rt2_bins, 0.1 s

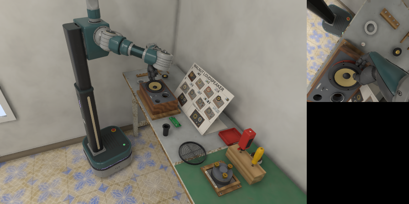R 341 -239 131, -20 -76 -62, 17 60 -78, 19, tips 15 32 124, 24 68 125, 6 65 126, -10 41 61, -21 40 55. Base. Camera -391 -1242 898, 47 63 -62, 82 -57 3

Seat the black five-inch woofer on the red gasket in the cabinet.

0 129 131 128 128 128 128 205 128 128 128 128 128 128 128 128 128 128 128 128 128 128 128 128 128 128
